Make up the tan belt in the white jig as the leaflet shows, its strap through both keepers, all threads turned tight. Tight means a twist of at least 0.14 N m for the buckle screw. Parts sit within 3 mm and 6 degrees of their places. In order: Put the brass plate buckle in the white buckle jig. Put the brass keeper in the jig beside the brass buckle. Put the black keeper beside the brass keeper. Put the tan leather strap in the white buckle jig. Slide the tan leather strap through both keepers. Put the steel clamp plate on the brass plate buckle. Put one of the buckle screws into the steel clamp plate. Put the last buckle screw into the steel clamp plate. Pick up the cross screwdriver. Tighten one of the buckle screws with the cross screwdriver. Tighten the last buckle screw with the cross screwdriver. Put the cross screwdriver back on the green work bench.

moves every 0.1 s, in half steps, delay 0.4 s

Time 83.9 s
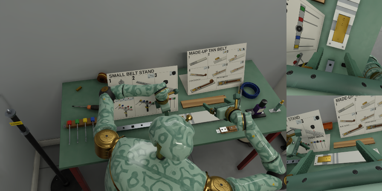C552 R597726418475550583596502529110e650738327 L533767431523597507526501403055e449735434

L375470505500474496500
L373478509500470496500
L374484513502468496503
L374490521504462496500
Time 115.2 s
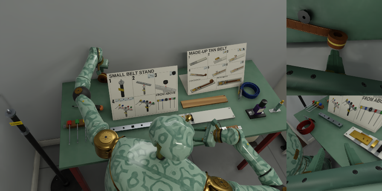C552 R571765393422553534540500592052e650748313 L437772515503595531401500511000e427727426

L500500500
hold
L498504498
L496514500
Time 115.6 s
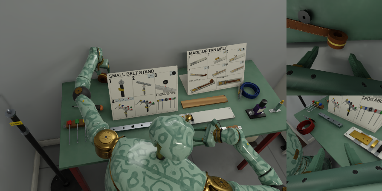C552 R571765393422553534540500592052e650748313 L437772515503595531401500511084e427727426

L494530499
L494550499
L494560501
L496562500
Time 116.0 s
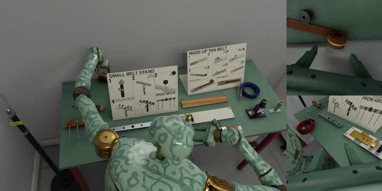C552 R571765393422553534540500592052e650748313 L437772515503595531401500511084e427728426

L498554498
L498542500
L498534500
L500526498
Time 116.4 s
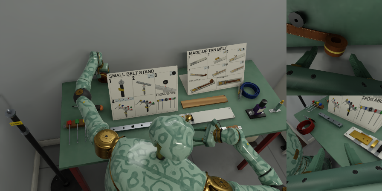C552 R571765393422553534540500592052e650748313 L436782515503595531401500510084e427731426

L500520498
hold
hold
L500498498500500500488
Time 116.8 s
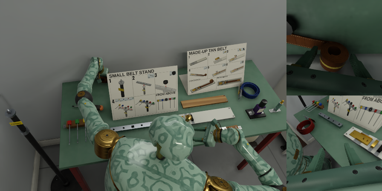C552 R571765393422553534540500592052e650748313 L435792515503595531401500510084e428736426

hold
hold
hold
L500500500500500500460
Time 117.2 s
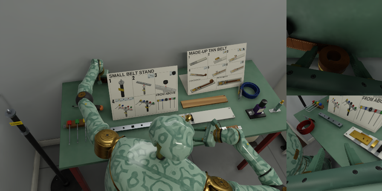C552 R571765393422553534540500592052e650748313 L436795515503595531401500511079e428737426

L500498500500500500460
L498504500500500500490
L500506500500500500490
L500508500500500500490
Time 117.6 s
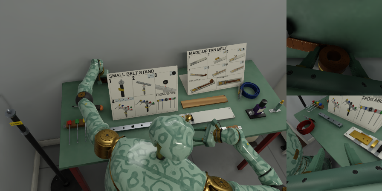C552 R571765393422553534540500592052e650748313 L436794515503595531401500511064e428737426

hold
hold
hold
hold
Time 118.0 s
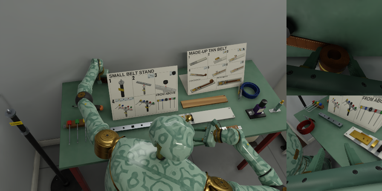C552 R571765393422553534540500592052e650748313 L436794515503595532401500511063e428737426

L500502500
L500496500
L500492500
L500494500
L500500500
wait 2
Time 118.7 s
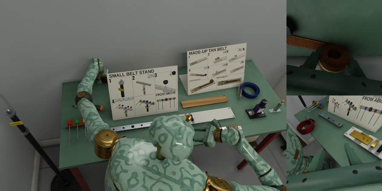C552 R571765393422553534540500592052e650748313 L436793515504595532401500511063e428736426

L500500500500500500500
hold
hold
hold
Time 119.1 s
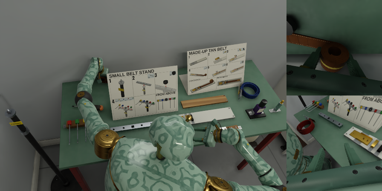C552 R571765393422553534540500592052e650748313 L436791515504595532401500510063e428736426

L498508500498500500510
L498508500498500500509
L500502500
L502504498
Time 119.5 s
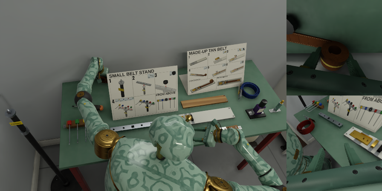C552 R571765393422553534540500592052e650748313 L436790515503595532401500510063e427735425

L502512500
L500516504
L500512504
L500506502
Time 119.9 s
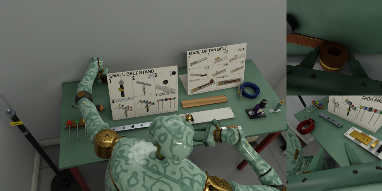C552 R571765393422553534540500592052e650748313 L436792515504595531401500510072e428736426

hold
hold
L500498498500500500497
hold
